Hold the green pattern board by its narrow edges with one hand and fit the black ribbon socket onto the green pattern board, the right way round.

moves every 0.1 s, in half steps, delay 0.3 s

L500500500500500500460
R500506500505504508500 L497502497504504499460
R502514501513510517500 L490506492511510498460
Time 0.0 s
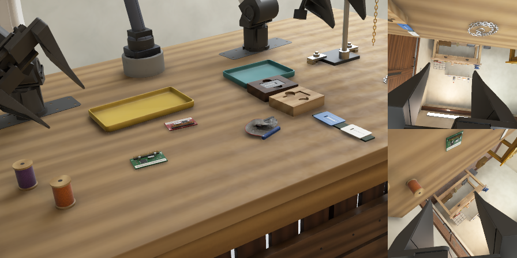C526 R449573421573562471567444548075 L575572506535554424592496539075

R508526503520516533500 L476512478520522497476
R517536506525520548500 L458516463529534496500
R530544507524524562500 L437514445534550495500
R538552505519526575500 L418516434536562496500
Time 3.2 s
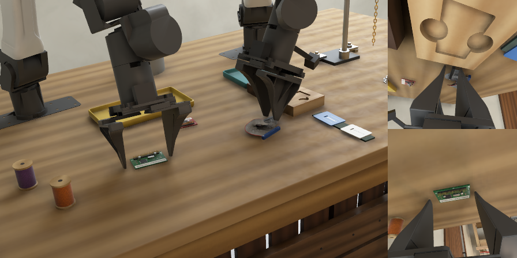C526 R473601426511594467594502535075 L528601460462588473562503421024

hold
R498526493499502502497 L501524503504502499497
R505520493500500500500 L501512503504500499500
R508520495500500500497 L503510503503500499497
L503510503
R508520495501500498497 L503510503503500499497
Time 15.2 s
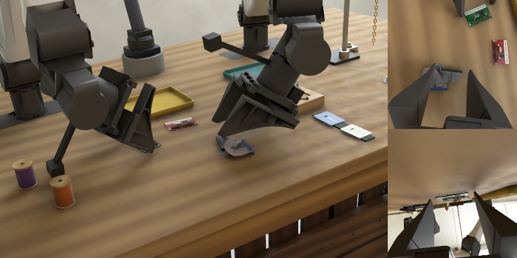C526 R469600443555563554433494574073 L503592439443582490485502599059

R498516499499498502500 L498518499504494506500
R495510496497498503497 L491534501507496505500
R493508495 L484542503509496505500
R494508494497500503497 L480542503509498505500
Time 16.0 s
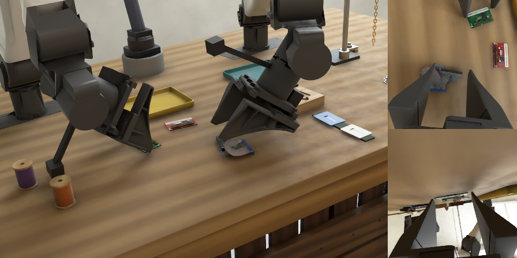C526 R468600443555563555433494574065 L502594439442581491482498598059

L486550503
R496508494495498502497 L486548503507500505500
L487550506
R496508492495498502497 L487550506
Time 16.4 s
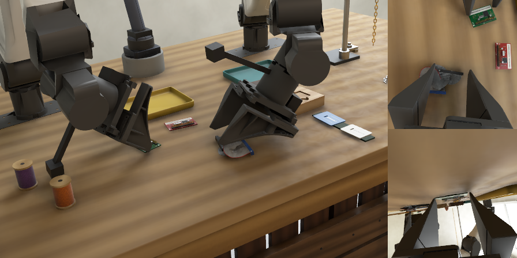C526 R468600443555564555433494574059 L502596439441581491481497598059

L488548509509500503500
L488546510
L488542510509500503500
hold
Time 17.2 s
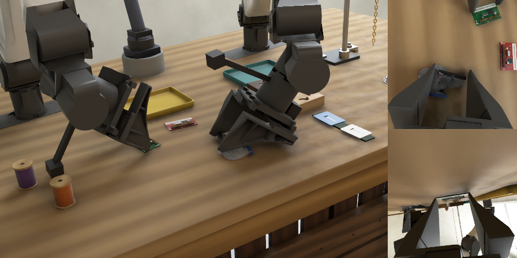C526 R468600444554564555433493574054 L501599438441580490481498598059

R505496493497500497500 L491454501489510500500
R504484495 L495434502482516502500
R497474503501502503500 L499422508476524502500
R495468507505506510500 L503414514463538502500
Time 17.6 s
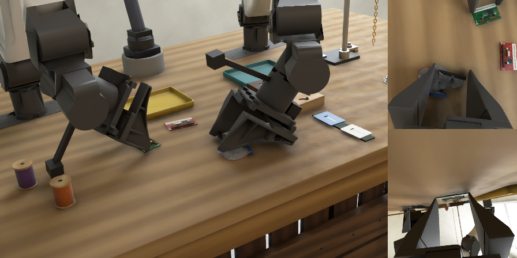C526 R468600443555564554433494574061 L501599438441580490481498598059

R494462511510512519500 L507414522453550500500
R495456507517524530500 L506414530441564498500
R499456504524536539500 L504416536432574499500
R499464504537548552500 L496428545429582497500
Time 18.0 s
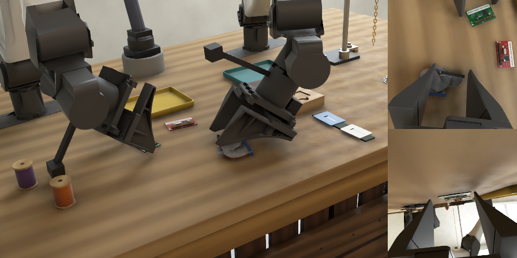C526 R469600443555563554434494574073 L502596439440580490488503599059

R498472506546560561500 L487442553428588499500
R498478506550568567500 L485450548422590497500
R498486506555572571500 L487454542418590496500
R495492502558578574500 L487458540417590495500
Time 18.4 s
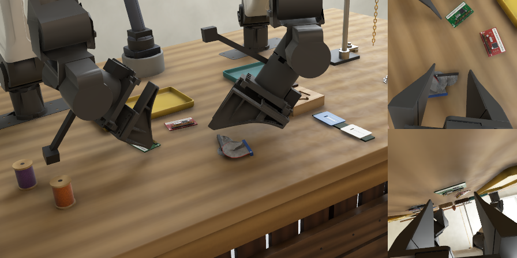C526 R469596444554565554444479580073 L502591443439578490516525596059

R491492495558582574500 L487460540417590495500
R492490493557582572500 L489466536414590496500
R494490494553584570500 L492472533416588497500
R495494490552584568500 L496478528416588497500
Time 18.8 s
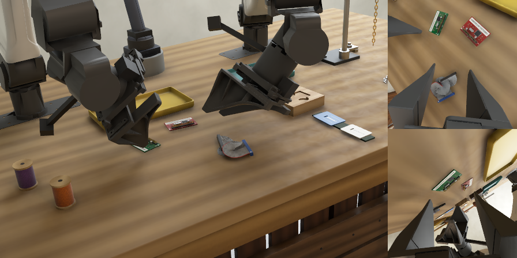C526 R470592443552567552478452585073 L501588449437577490549549572059

R498500489550584567500 L499484521418586498500
R497510490551584565500 L499496508422586497500
R494518494553584566500 L500508500426586499500
R494522494551586565500 L500510489428586499500
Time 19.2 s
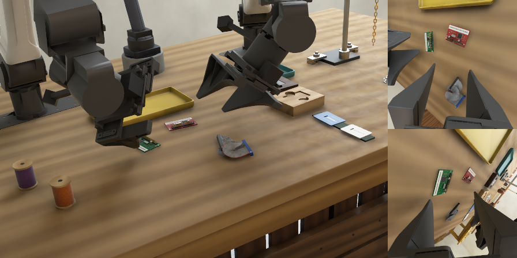C526 R470591442551570550523434571073 L501587455436576490571564530059

R497522490549586565500 L499506478426586499500
R498512489544588561500 L498504465425586500500
R498506487541588557500 L495514460425586500500
R498508489541588557500 L492526459430584500500
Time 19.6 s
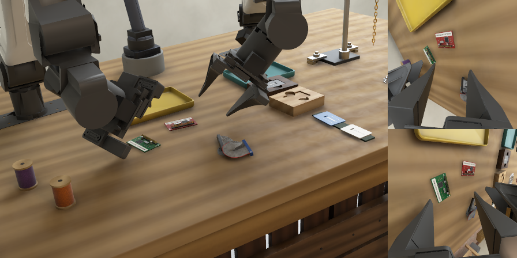C526 R469590442549573548561432540073 L502589456434575491575564484059

R498510487541590557500 L489534460430584498500
R498512487540590555500 L486534457430584498500
R498514487538590554500 L484530451429582497500
R497512486536590554500 L481526448430574498500
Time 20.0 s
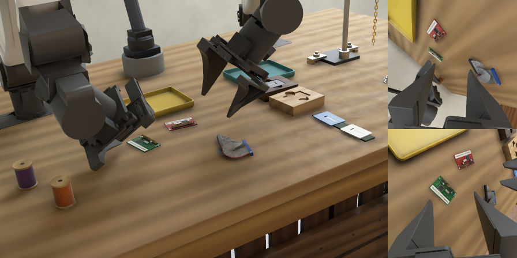C526 R469591441547576546585447500073 L503587450432573488562548438059

R497512484534590553500 L481524448435566498500
R497510486530582547500 L482524457449552499500
R496510488525574541500 L483520464460540500500
R495508490520558533500 L484518473
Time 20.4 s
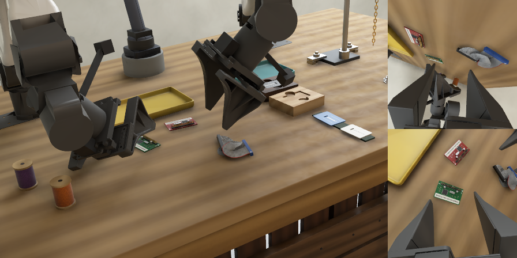C526 R469594442544578545587474459073 L502590443431571489537521410059

R495504490513542524500 L485516482484516503500
R496502488505528517500
hold
R495498490
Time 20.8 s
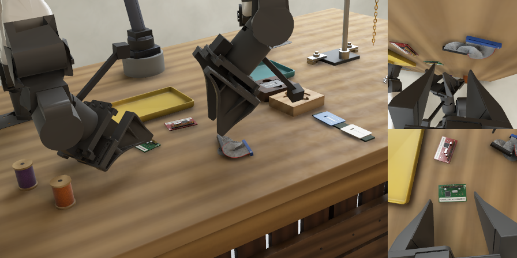C526 R468595442543579543572499430073 L502591439430570489519503402059

hold
L486512491497504503500
R499502496490502503500 L490504488496500501500
R505512498488500504500 L495496485495494496500
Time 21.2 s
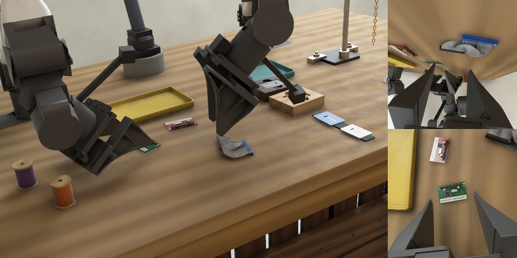C526 R468596442542580543564507424073 L502591438430570488517500401059

R503530503491498507500 L493504485496492494500
R500548506495498509500 L491518488498490493500
R498550510498498510500 L490528492500490494500
R497550509501500509500 L492536499503492492500
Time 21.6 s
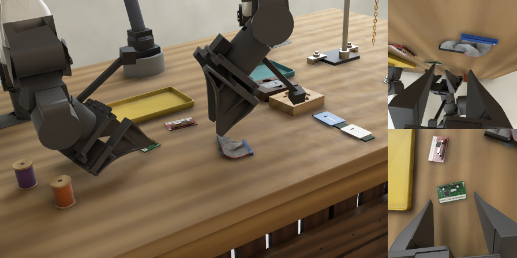C526 R468597442541581542564507423073 L501591438430570487517499401059

R497546509 L494532500502494494500
R498538512 L495528496501496496500
R498534512504500508500 L497528497501498496500
R497534514 L498528499503498497500
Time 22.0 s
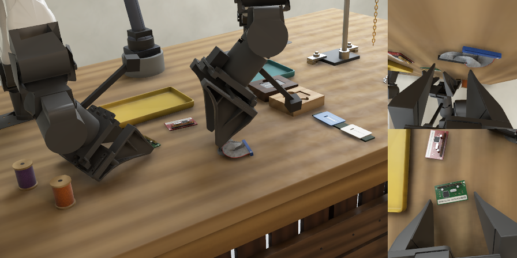C526 R469600443540582541564507424073 L501597438432572487520502402059

L497528501
hold
hold
R494524506500500506497 L503532510508498495500
R492516499496498505500 L510536514513498494500
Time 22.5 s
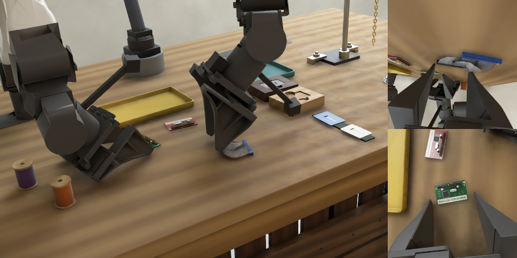C526 R469600443540582541564507424073 L500598438432572487521502402059

R492514497496498505497
L510536514
R492514497496498505497
hold
R492514497494498504497
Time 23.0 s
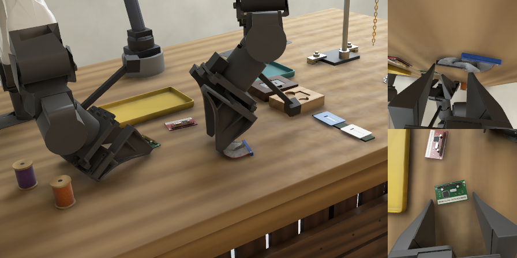C526 R469600443540582541564507424069 L501599438432573487521502402059

hold
R492514497496498505497
hold
R492514497496498505497
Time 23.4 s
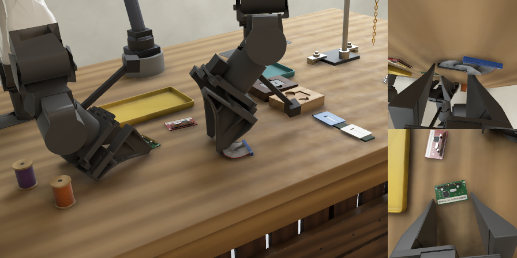C526 R469600443540582541564507424063 L501599438433573488521503402059

hold
R494514498494498504497
hold
R494514498496498505497
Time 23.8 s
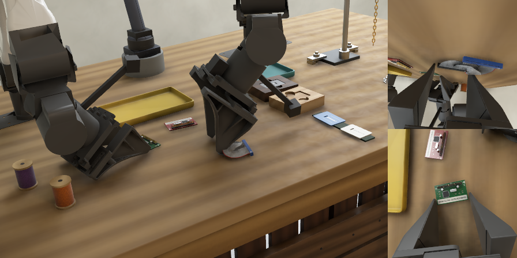C526 R469600443540582541564507424058 L501599438433573488521503402059

R492514497 L505524508508500496497
L505516504505500498500
L504510499503498497497
hold
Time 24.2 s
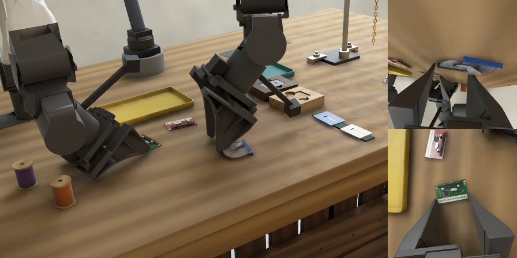C526 R469600443540582541564507424054 L501599438433573488521503402059

R492514497 L504510499503500497497
hold
L504510499503500497497
hold
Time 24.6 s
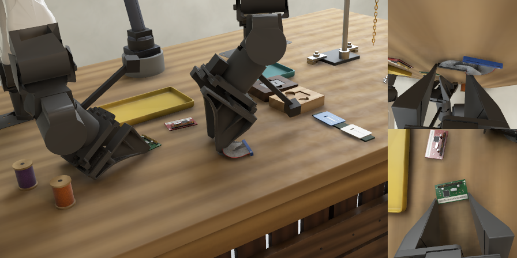C526 R469600443540582541564507424054 L501599438433573488521503402053

L503520503505500498497
hold
L505520504505498498497
hold
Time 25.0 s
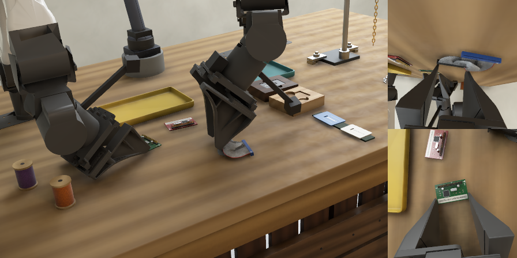C526 R469600443540582541564507423054 L501598438433573487521502402047

L503520503505500498497
hold
L503522503505500498497
hold
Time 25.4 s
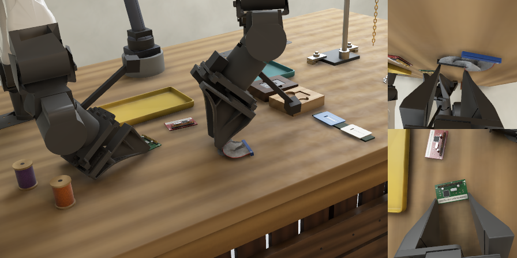C526 R469600443540582541564507423054 L501598438433573487521502402041

L505520504505500498497
hold
L503520503505500498497
hold
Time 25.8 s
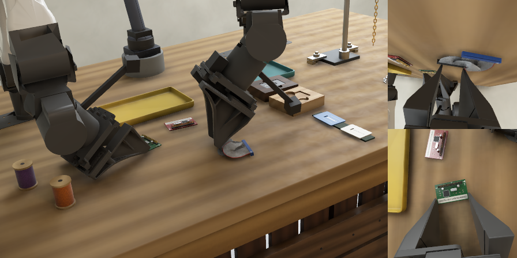C526 R469600443540582541564507423054 L501598438433573487521502402035

L502520505505500498497
hold
L505520504505498498497
hold
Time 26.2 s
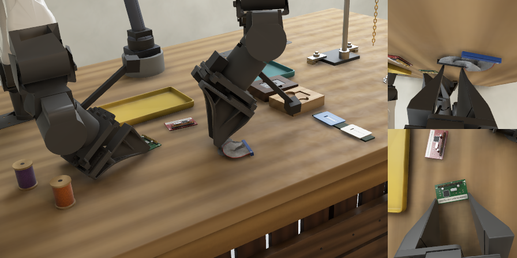C526 R469600443540582541564507423054 L501598438433573487521502402029

L505520504505500498497
hold
L503522503505500498497
hold
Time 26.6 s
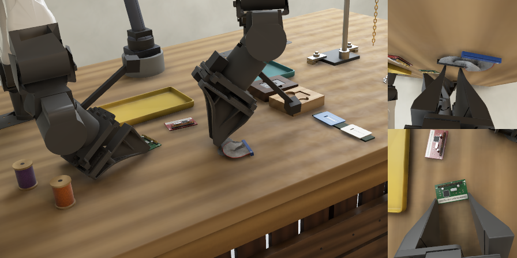C526 R469600443540582541564507423054 L501598438433573487521502402023

L502520505505500498497
hold
L503520503505500498497
hold
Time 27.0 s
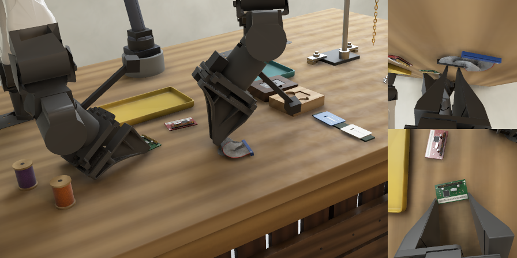C526 R469600443540582541564507423054 L501598438433573487521502402017

L505520504505498498497
hold
L503520503505500498540
L503520503505500498540
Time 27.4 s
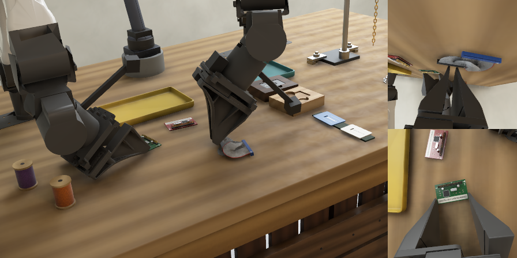C526 R469600443540582541564507423054 L501598438433573487521502402011

L503520503505500498540
L505520504505500498529
hold
hold
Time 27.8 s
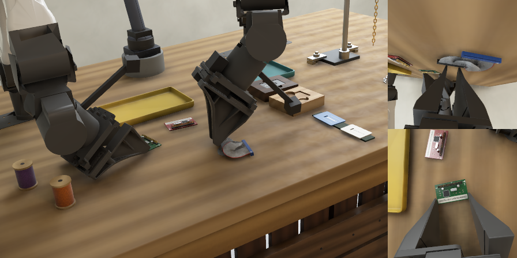C526 R469600443540582541564507423054 L501598438433573487521502402030

L502520505
hold
L504522506
L509524512508498495500
L515528518512498491500
hold
L514530520
L511542521515498493500
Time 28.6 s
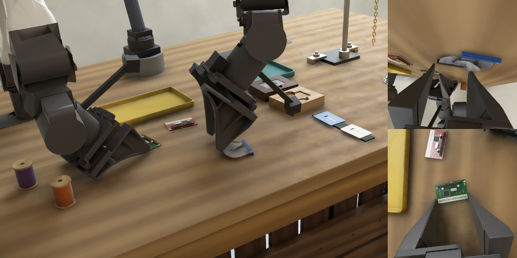C526 R469600443540582541564507423054 L501598438433573487521502402059

L510552525517498494500
L507556526
hold
hold
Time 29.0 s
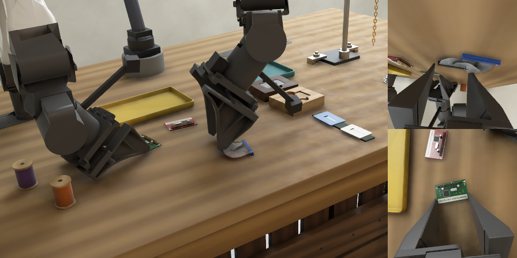C526 R469600443540582541564507423054 L502598438434574488522503402059

hold
hold
L508548520515498495497
hold
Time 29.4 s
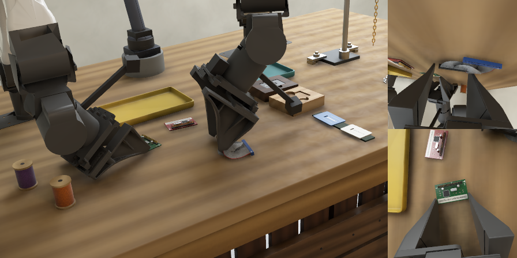C526 R469600443540582541564507423054 L502599439434574489522504402059

L510548521515498495497
hold
L509548522515498495497
hold
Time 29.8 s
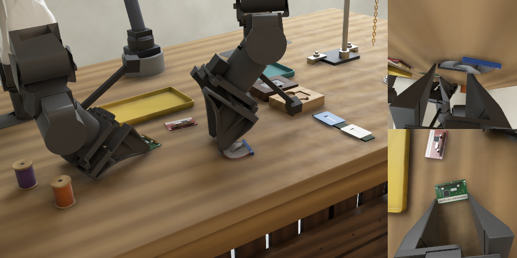C526 R469600443540582541564507423054 L502600439434574488522504402053

L507548522517498495497
hold
L506548524517498495497
hold
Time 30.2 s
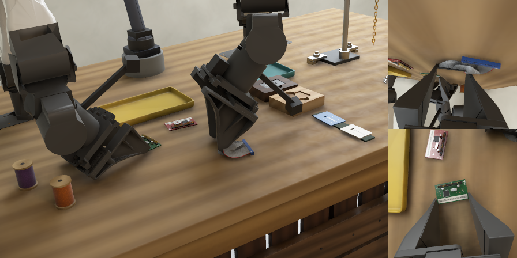C526 R469600443540582541564507423054 L502600438434574488522503402048

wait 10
R491518497494498506493 L507526511510498495493
R489522496493498508500 L502506501503496497500
L495492492499492496500
L482482485494484494500
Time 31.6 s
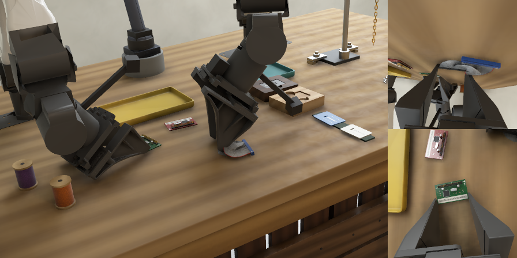C526 R469600443540582541564507423054 L502600438434574488522504402048

L464470481489472494500
R488522498495498509500 L444462479486464493500
L417458487482454496500
L396452492480448501500
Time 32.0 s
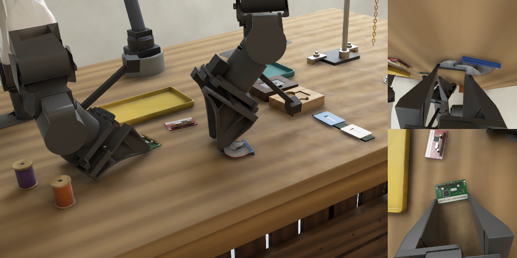C526 R469600442540582541564507424054 L501599438434574487525504403047

L392454499480446508500
L397458503483444513500
L415470505484450515500
L438478507488456515500
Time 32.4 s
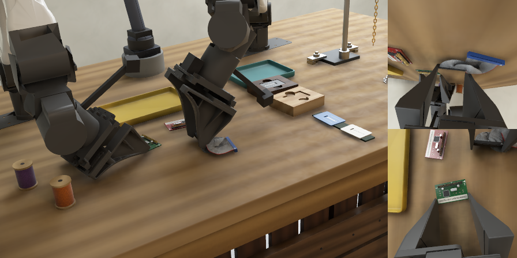C526 R469600442540582541564507424054 L491598441440576475540502408047

L457480506490468511500
L474480501493478508500
L483482500
hold
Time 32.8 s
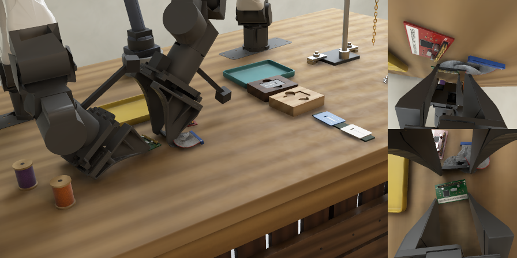C526 R469600442540582541564507424054 L478599447443573464555502417047

hold
hold
hold
hold
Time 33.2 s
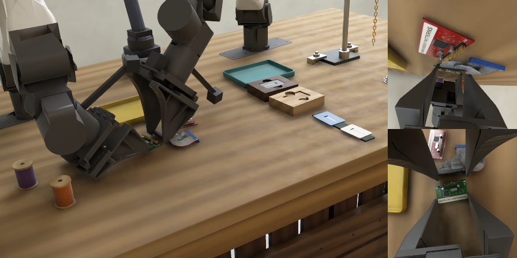C526 R469600442540582541564507424054 L476599447444572460560503420047

hold
hold
hold
R489522496 L492476497491494501500
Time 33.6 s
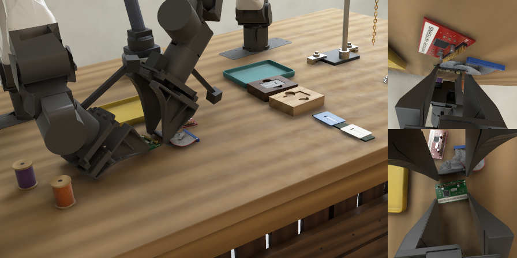C526 R469600442540582541564507424054 L476599447444572460561503421047

L493472495489490502500
L489466496487486502500
L484464498487486502500
L477478494492488499500
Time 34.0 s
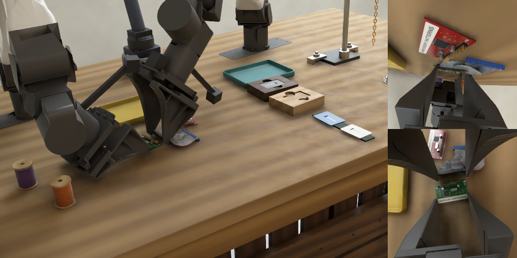C526 R469600442540582541564507424054 L476599447444572459561503421047

L472492488496490499500
L478500490500492500500
L484502490503494499500
hold
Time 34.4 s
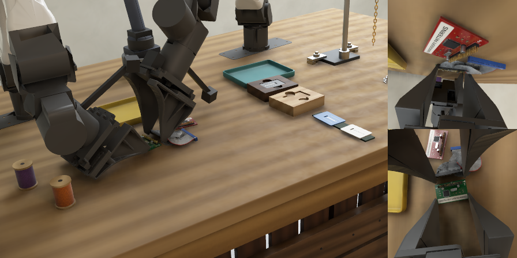C526 R469600442540582541564507424054 L475599447446572455565501424047

hold
hold
hold
hold
